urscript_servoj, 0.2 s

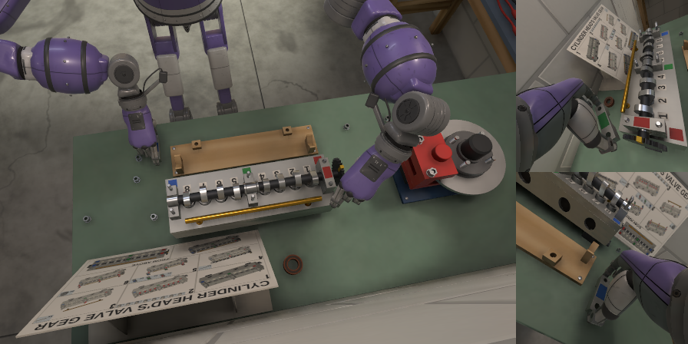R joints 94 49 -110 130 20 -76 99, 404 -125 20, 0 0 -100, 100 -1 0, 49, tips 15 3 124, 15 91 126, 6 43 74, -10 41 66. L joints 105 37 -73 38 107 -71 -56, 658 295 182, 0 0 -100, -62 79 0, 47, tips 14 -3 125, 15 -87 125, 6 -44 63, -10 -42 56. Torso joints 470. Base. Camera 843 51 868, -35 9 -93, 19 98 3
servoj([1.6394, 0.8520, -1.9251, 2.2686, 0.3528, -1.3247, 1.7304]) # right
rq_move(125) # right
set_thumb([0.015, 0.003, 0.124]) # right
set_index([0.015, 0.091, 0.126]) # right
set_middle([0.006, 0.043, 0.074]) # right
set_ring([-0.010, 0.041, 0.066]) # right
servoj([1.8247, 0.6413, -1.2799, 0.6615, 1.8598, -1.2439, -0.9810]) # left
rq_move(129) # left
set_thumb([0.014, -0.003, 0.125]) # left
set_index([0.015, -0.087, 0.125]) # left
set_middle([0.006, -0.044, 0.063]) # left
set_ring([-0.010, -0.042, 0.056]) # left
set_torso([0.470])
set_base([0.000, 0.000, 0.0000])

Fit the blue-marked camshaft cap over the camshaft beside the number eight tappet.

rq_move(170) # right
set_thumb([0.015, 0.017, 0.125]) # right
set_index([0.016, 0.077, 0.126]) # right
set_middle([0.006, 0.043, 0.071]) # right
set_ring([-0.010, 0.041, 0.063]) # right
servoj([1.8250, 0.6417, -1.2800, 0.6625, 1.8598, -1.2440, -0.9802]) # left
rq_move(169) # left
set_thumb([0.016, -0.022, 0.124]) # left
set_index([0.016, -0.068, 0.124]) # left
set_middle([0.006, -0.045, 0.063]) # left
set_ring([-0.010, -0.042, 0.057]) # left
